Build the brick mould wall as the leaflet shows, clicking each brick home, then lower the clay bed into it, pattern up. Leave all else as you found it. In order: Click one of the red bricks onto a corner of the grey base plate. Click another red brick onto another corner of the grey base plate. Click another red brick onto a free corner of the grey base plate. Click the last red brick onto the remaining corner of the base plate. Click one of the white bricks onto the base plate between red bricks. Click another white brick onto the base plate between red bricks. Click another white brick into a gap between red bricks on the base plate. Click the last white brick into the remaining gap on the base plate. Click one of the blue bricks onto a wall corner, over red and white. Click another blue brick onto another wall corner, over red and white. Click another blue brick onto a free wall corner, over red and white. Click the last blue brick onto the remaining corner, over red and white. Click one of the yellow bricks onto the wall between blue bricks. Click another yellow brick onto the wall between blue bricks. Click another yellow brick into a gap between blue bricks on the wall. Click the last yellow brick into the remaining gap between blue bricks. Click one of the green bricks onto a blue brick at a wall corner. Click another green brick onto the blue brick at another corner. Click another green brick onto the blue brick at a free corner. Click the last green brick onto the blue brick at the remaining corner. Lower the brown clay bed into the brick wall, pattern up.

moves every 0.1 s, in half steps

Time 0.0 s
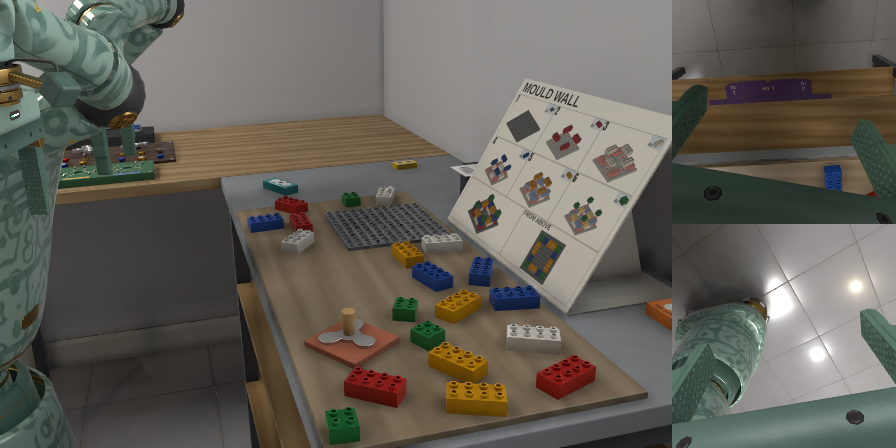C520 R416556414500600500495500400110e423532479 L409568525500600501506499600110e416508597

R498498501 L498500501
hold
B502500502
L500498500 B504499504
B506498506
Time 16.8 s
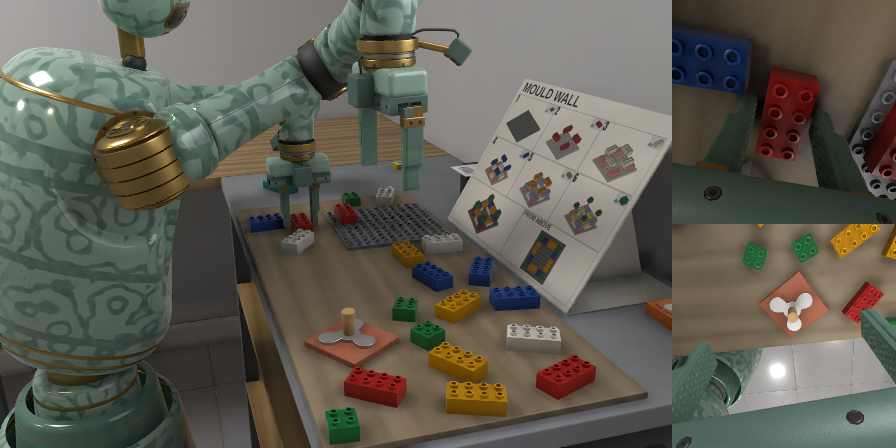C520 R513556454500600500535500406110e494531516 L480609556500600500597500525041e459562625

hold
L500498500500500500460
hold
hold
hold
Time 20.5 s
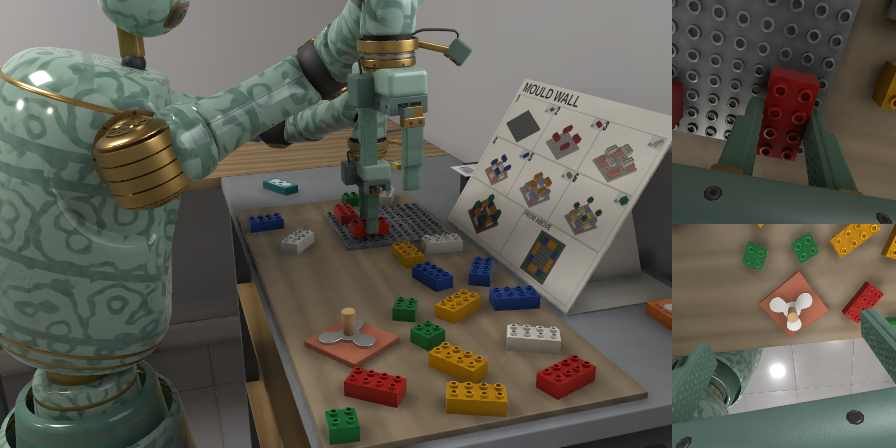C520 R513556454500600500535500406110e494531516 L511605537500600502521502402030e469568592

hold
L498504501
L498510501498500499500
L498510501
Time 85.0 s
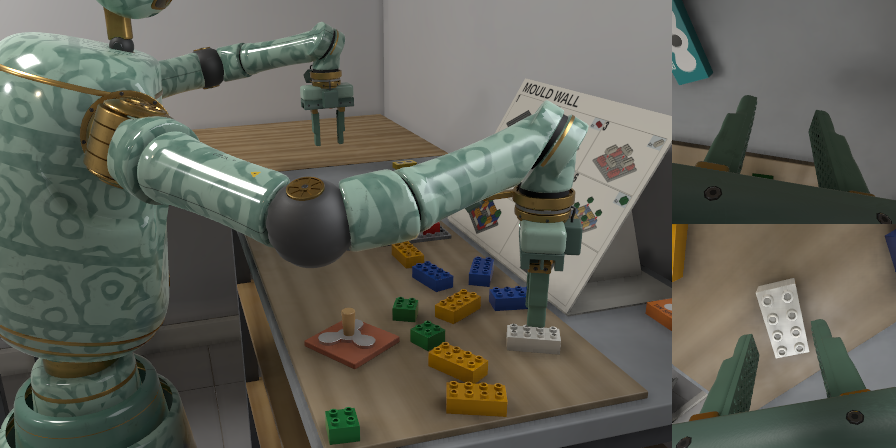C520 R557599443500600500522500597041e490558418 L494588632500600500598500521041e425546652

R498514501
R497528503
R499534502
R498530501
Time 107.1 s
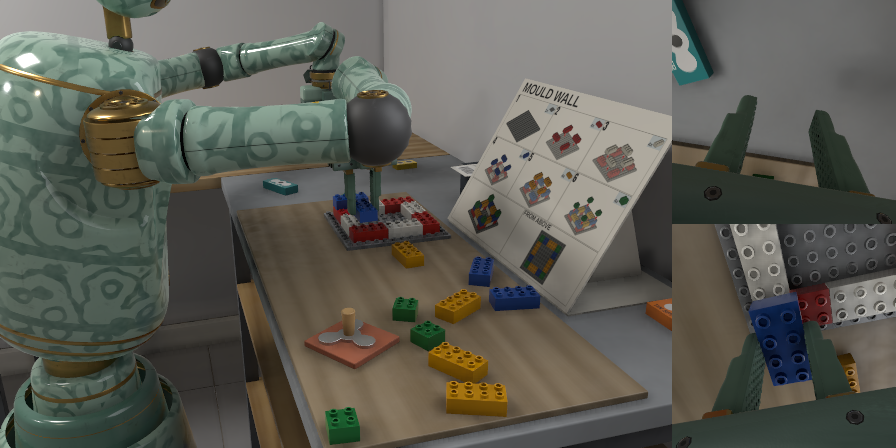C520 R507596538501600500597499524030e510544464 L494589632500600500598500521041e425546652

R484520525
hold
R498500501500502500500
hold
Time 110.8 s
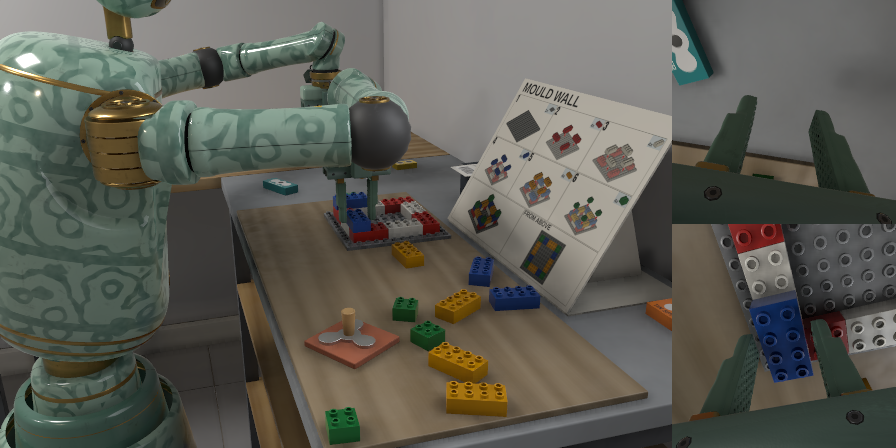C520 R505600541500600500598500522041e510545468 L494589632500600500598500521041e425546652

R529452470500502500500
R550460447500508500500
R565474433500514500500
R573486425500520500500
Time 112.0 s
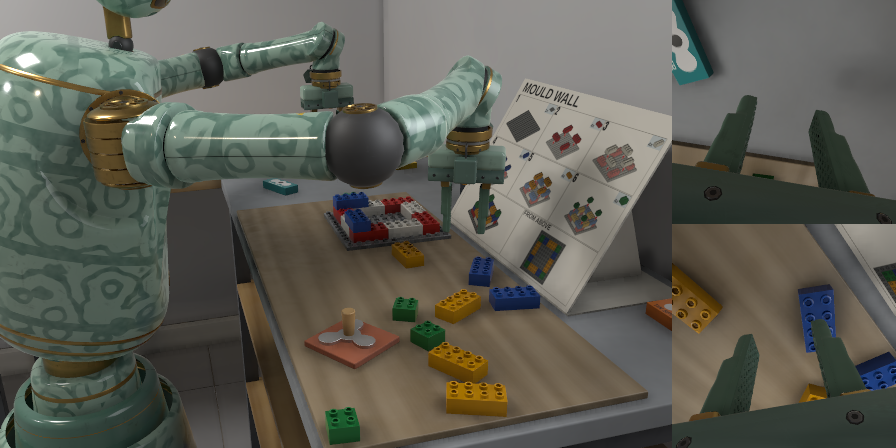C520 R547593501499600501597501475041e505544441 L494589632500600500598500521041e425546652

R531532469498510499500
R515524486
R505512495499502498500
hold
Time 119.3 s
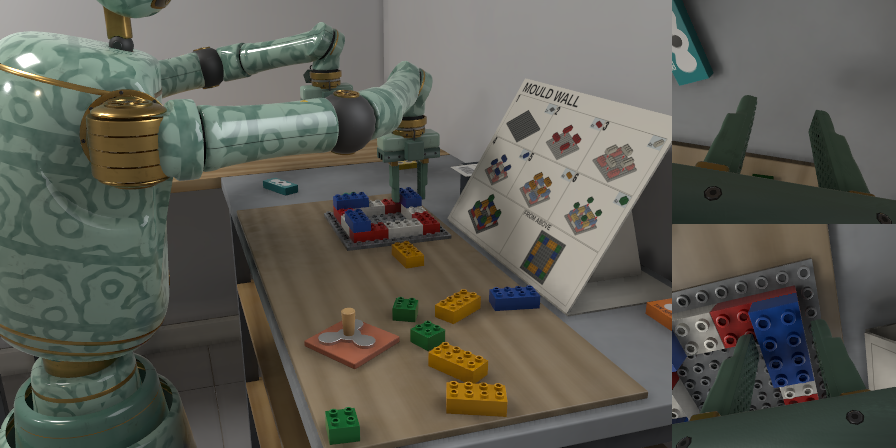C520 R531602572501600500597499523041e501550505 L494589632500600500598500521041e425546652

R498488501
R500470500
R504456484500494500500
R510452458500484500500
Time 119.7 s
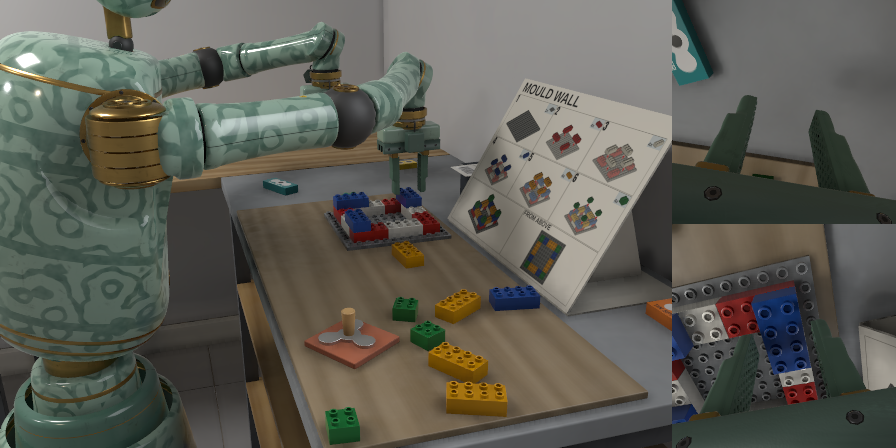C520 R531597571501600500597499524041e501547504 L494589632500600500598500521041e425546652

R517462431500474500500
R520476412501468502500
R522488403501464502500
R523494401498462501500
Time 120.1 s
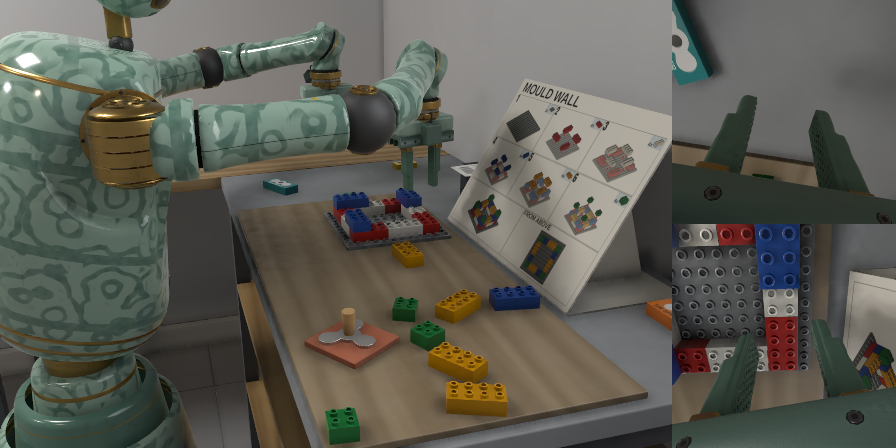C520 R536591554500600501589499545041e508546487 L494589632500600500598500521041e425546652

R523496401498462501500
R523500401499462502500
R523500401499462502500
R523500401500464500500
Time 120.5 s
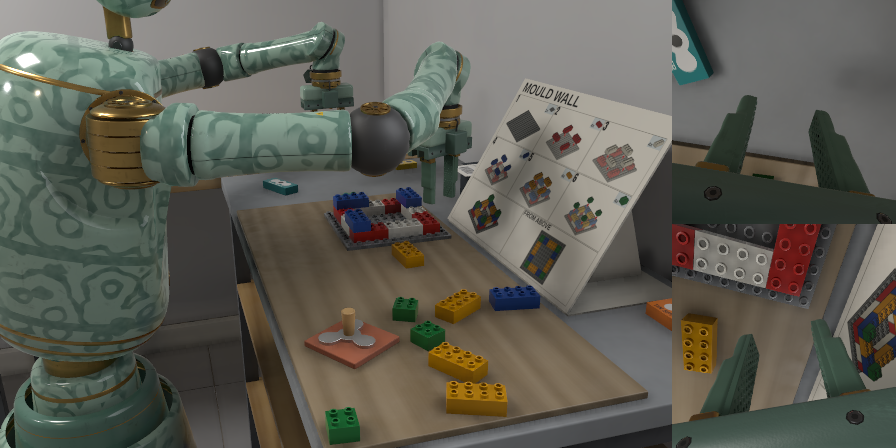C520 R541591534500600500573500568041e510549469 L494589632500600500598500521041e425546652

R523500401500464500500
R524500403498464501500
R524500403498464501500
R524498403500464500500
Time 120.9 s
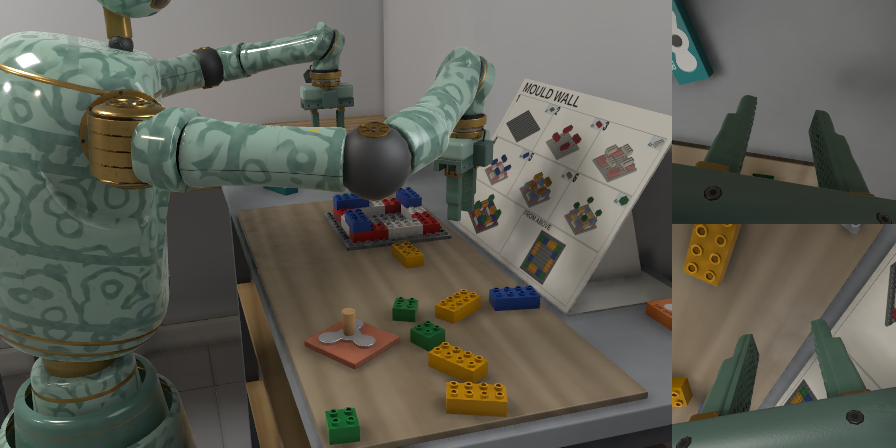C520 R547591513500600500553500585041e508552453 L494589632500600500598500521041e425546652

R524500403500462500500
R522500403498462501500
R522504403498464501500
R524506405500464500500
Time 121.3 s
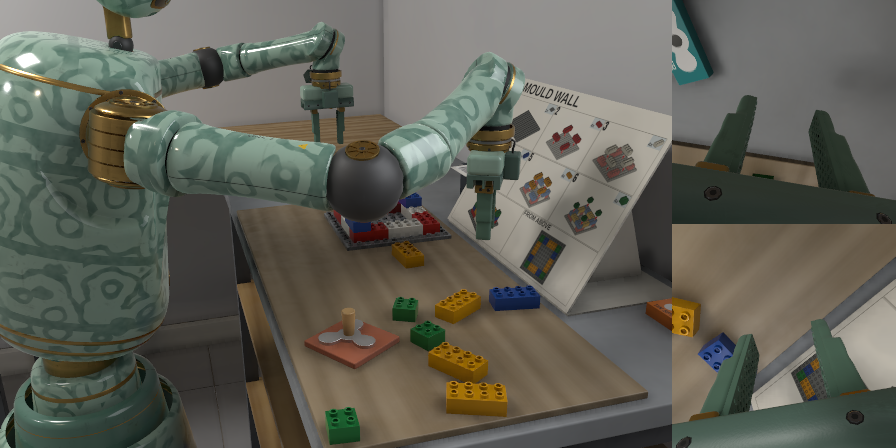C520 R553591492500600500527500596041e504555441 L494589632500600500598500521041e425546652

R523514409500464500500
R520520418498462501500
R513526441498466501500
R507528463500472500500
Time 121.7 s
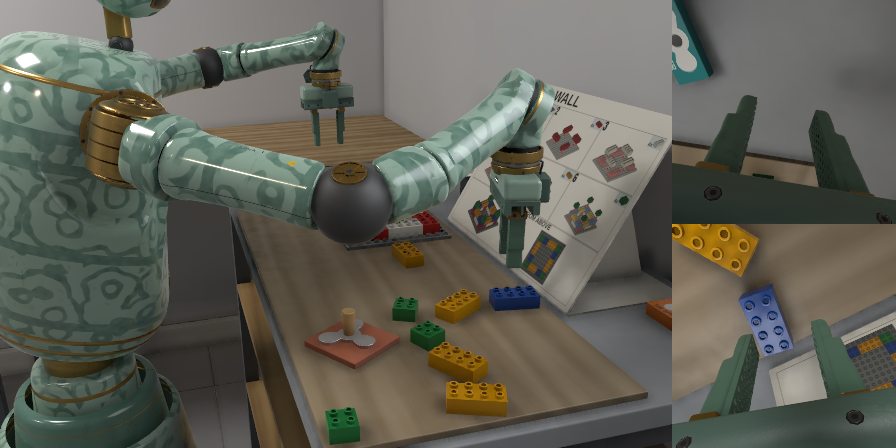C520 R558595475500600500501500600041e500559434 L494589632500600500598500521041e425546652

R504522482500480500500
R500510494
hold
hold
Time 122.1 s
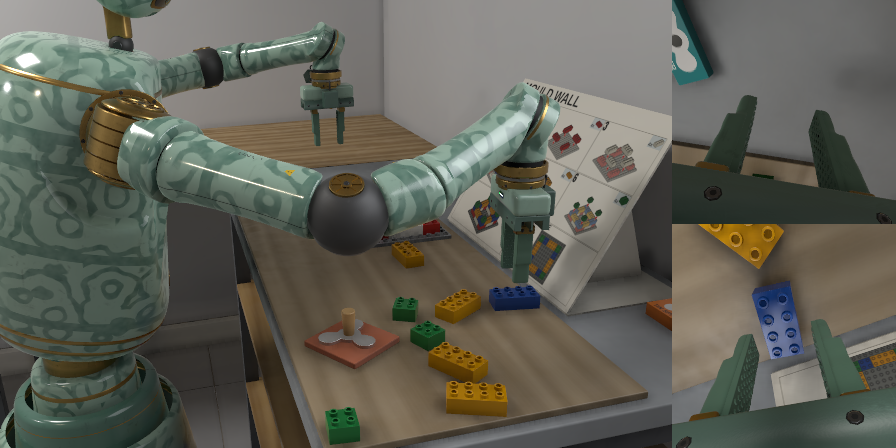C520 R558599473500600500492500600041e500561433 L494589632500600500598500521041e425546652

hold
hold
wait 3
R499516498
R501532496500502500500
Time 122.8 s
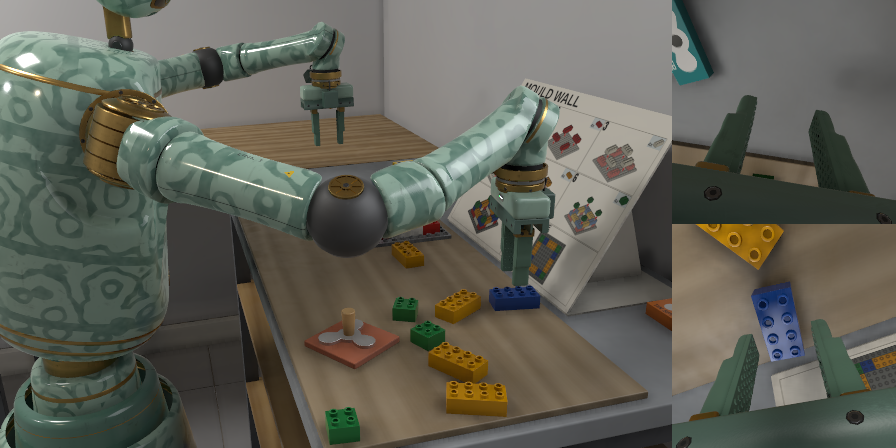C520 R558601473500600500493500600041e499562433 L494589632500600500598500521041e425546652

R501538496
R499532498
R498524499
R498516499
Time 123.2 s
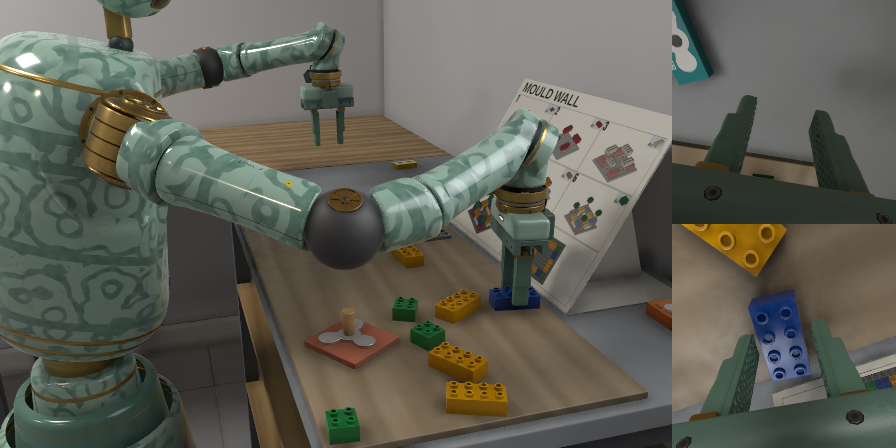C520 R558607472500600500493500600041e499566433 L494589632500600500598500521041e425546652

R498508501
hold
hold
hold
R500498500499500498460
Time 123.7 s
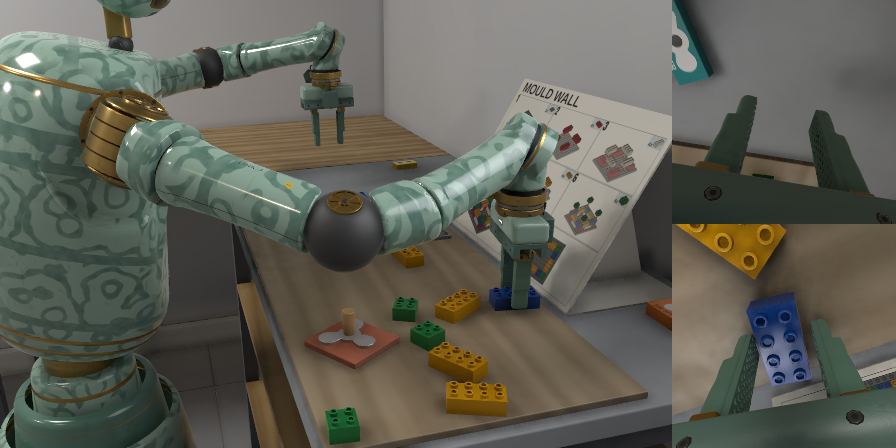C520 R558608473500600500493500600041e498566433 L494589632500600500598500521041e425546652

hold
R498500499500500500500
R498500499
R498490501
R499472502
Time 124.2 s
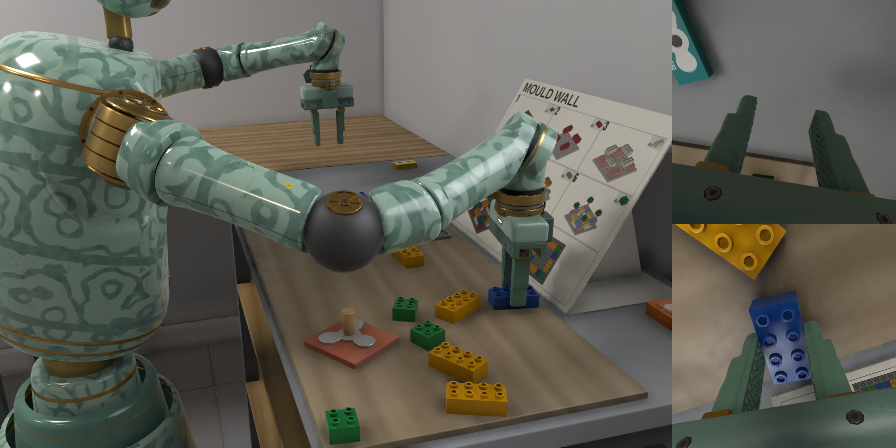C520 R558608473500600500493500600030e498566433 L494589632500600500598500521041e425546652

R494454516500498500500
R486444539
R478446564500498500500
R473458584500496500500
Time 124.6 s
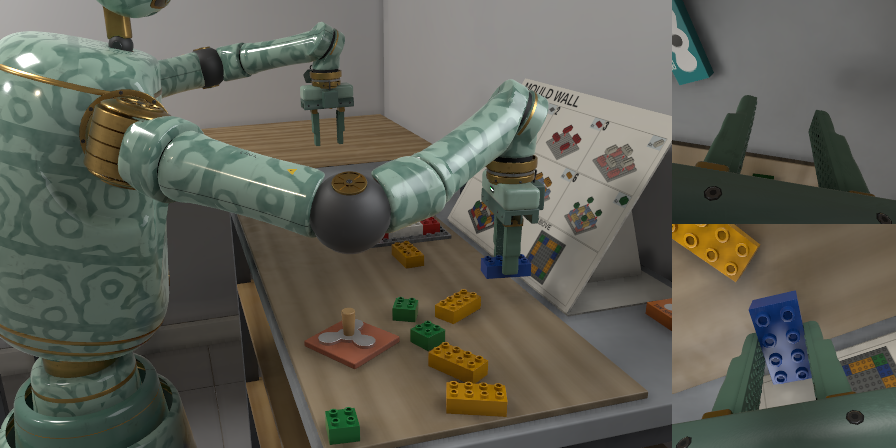C520 R556597480501600500492500600030e501560435 L494588632500600500598500521041e425546652

R469474593501494502500
R466486598501492502500
R465494602502492499500
R465498602502492499500
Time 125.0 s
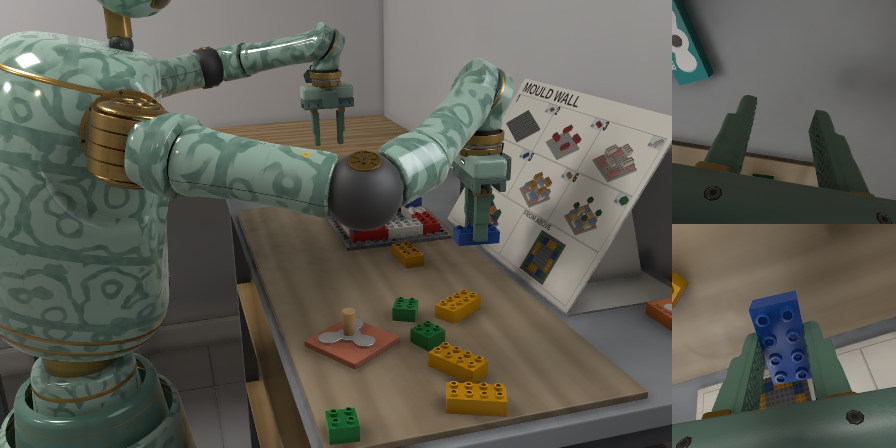C520 R548593501500600500487500599030e505558445 L494589632500600500598500521041e425546652

R467498600500492500500
R467498600500492500500
R467500600502492499500
R467502600502492499500
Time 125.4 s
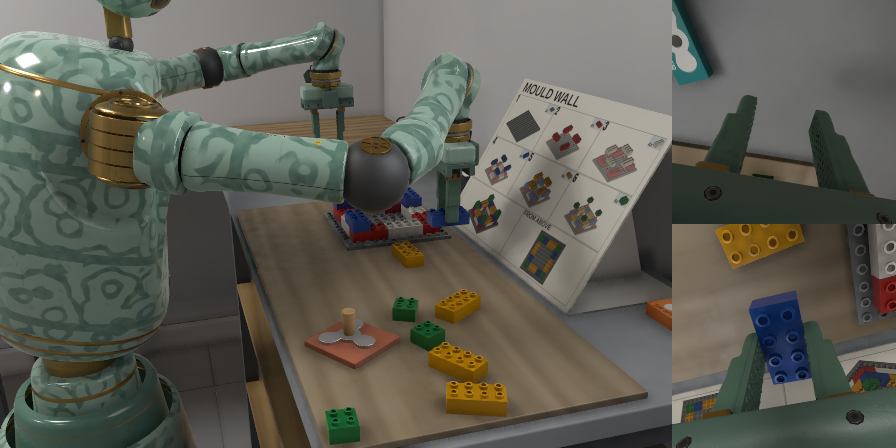C520 R541593522500600500481500598030e509557459 L494589632500600500598500521041e425546652

R467506596500494500500
R471510586500496500500
R475516569
R483522546502498499500
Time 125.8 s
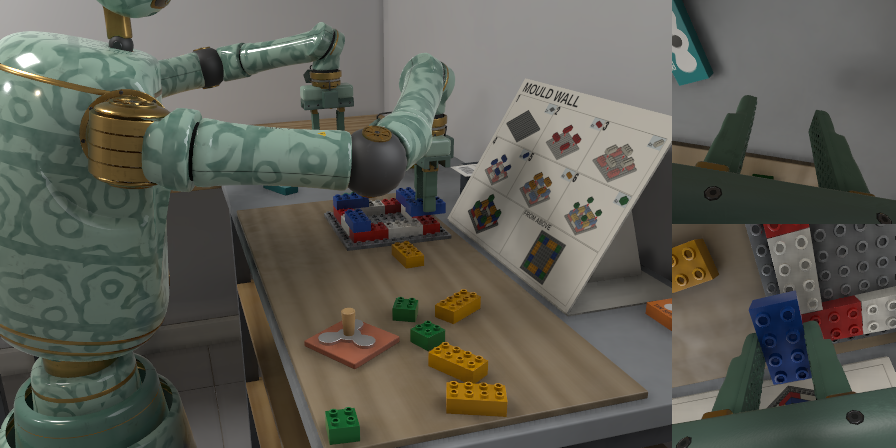C520 R534596541500600499478501598030e509557474 L494589632500600500598500521041e425546652

R490518525
hold
hold
R499498498
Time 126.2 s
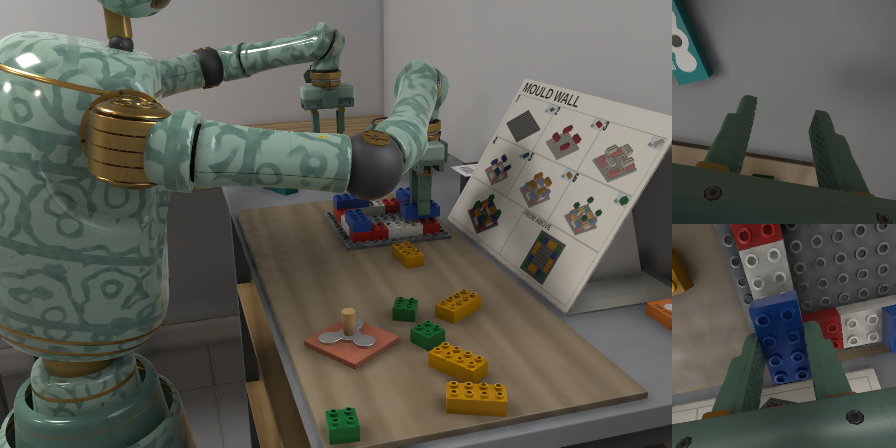C520 R533598544500600500477500597030e508559477 L494589632500600500598500521041e425546652

hold
hold
R499506498
R498512499501500498500
R497512497
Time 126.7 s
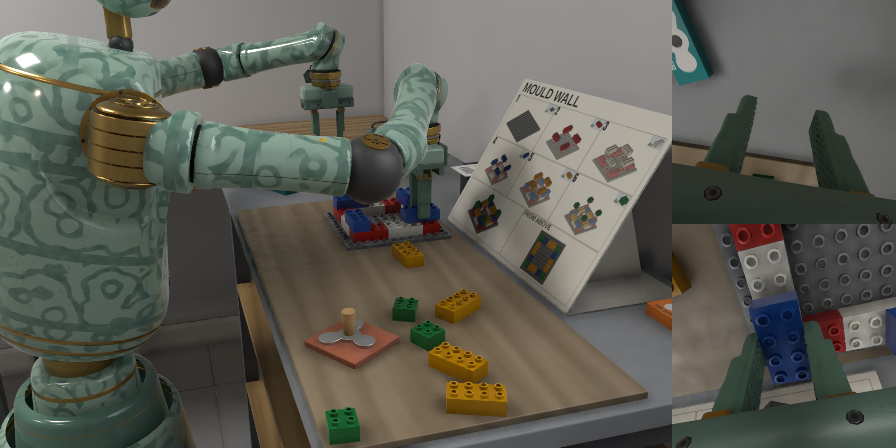C520 R533600544501600501477500597030e508560476 L494589632500600500598500521041e425546652

hold
R499502498
R501500498
R502500499
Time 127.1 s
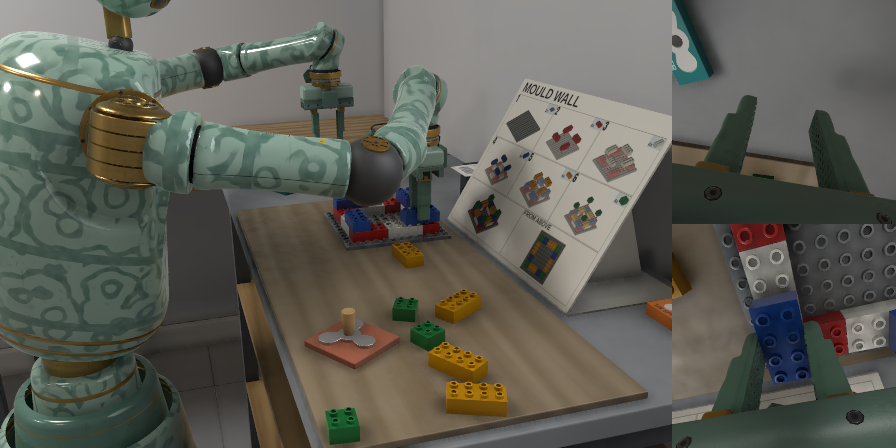C520 R533600543501600501477499597030e508561476 L494589632500600500598500521041e425546652

R502500501
R501500502
R499500502
R498502501
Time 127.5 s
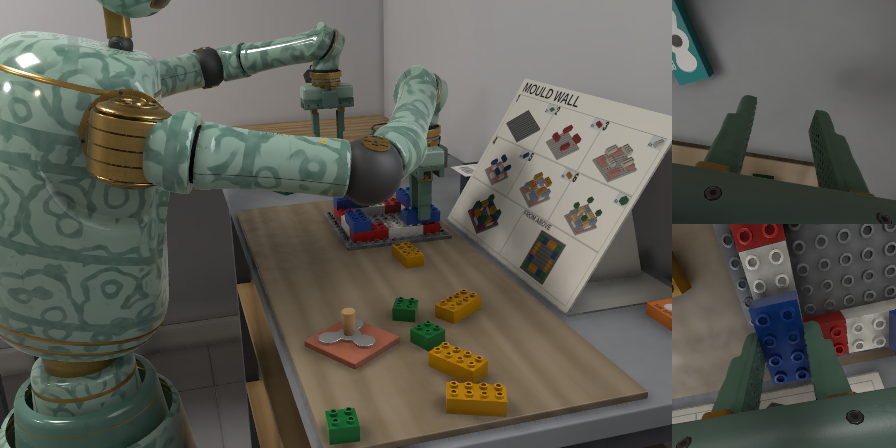C520 R533600543501600500477500597030e508561476 L494589632500600500598500521041e425546652

R498504501
R498508501
R498512501
R498522501
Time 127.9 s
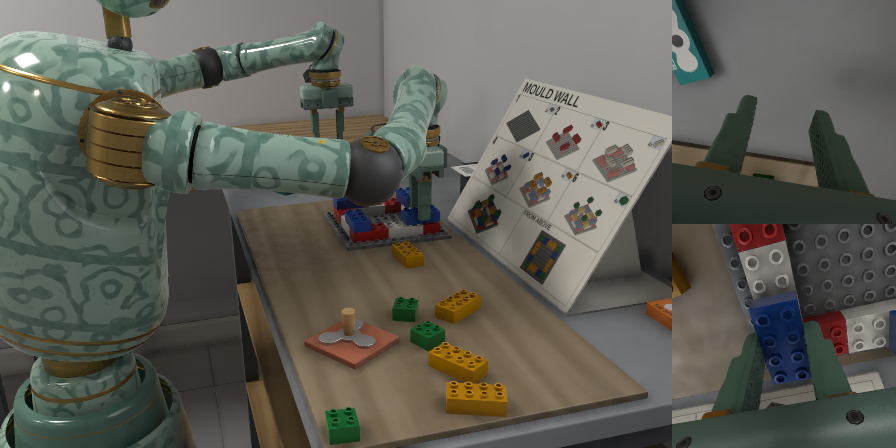C520 R533601543501600501477500597030e508561476 L493588632500600500598500521041e425546652

R498528501e496526501
R498528501
R498524501
R498514501
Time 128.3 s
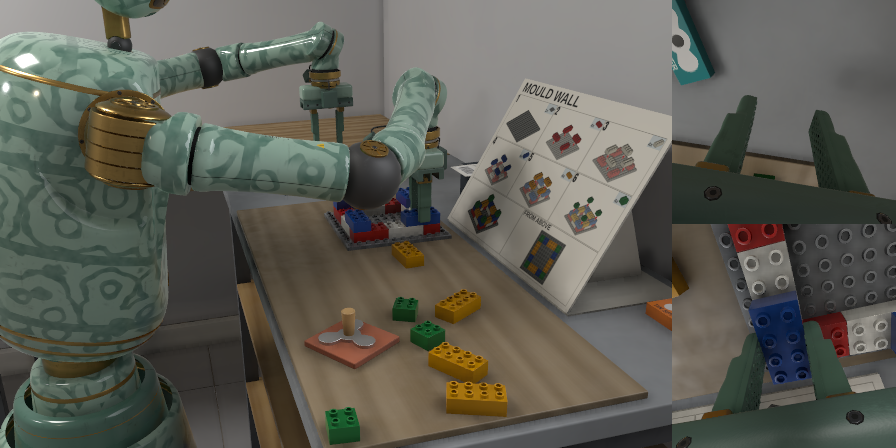C520 R533601543502600501477500597030e508563476 L493588632500600500598500521041e425546652

R498506501
R498504501
hold
hold
hold
